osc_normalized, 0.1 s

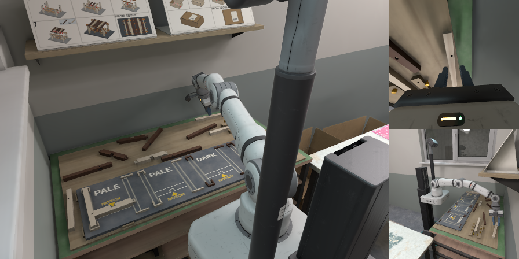R 817 -304 58, 15 -33 -93, 97 -15 21, 30. Base. Camera -311 446 751, 74 -43 -51, -51 -86 -1

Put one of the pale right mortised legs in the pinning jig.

[-0.003, 0.001, -0.012, 0.000, 0.000, 0.000, 0.46, 0.000, 0.000, 0.000]
